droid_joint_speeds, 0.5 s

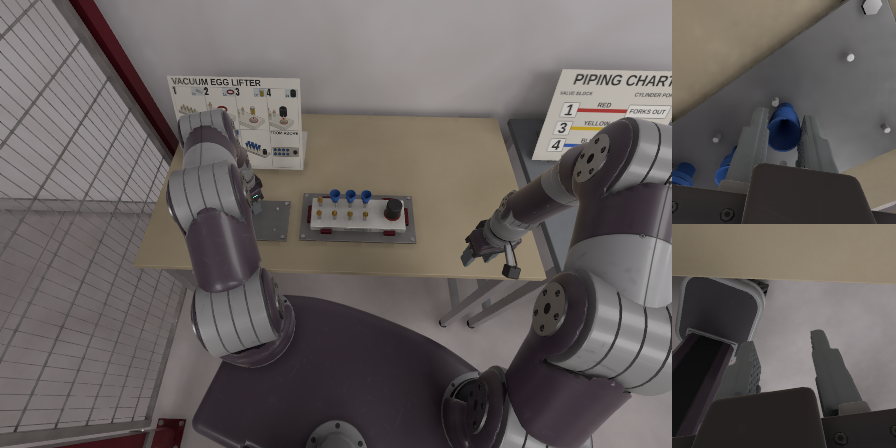R joints 0 34 23 105 0 18 -32, 421 -188 173, 0 0 -100, 53 -85 0, 44. L joints 38 63 29 61 0 28 -63, 421 468 44, -1 0 -100, -43 -90 0, 27. Torso joints 884. Base. Camera 5 25 893, 46 18 -87, 36 -93 0

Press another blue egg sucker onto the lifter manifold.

[0.00, 0.00, 0.00, 0.00, 0.00, 0.00, 0.00, 0.53, -0.19, -0.39, 0.06, 0.28, 0.00, 0.05, 0.19, 0.73, 0.000, 0.000, 0.000, 0.000]
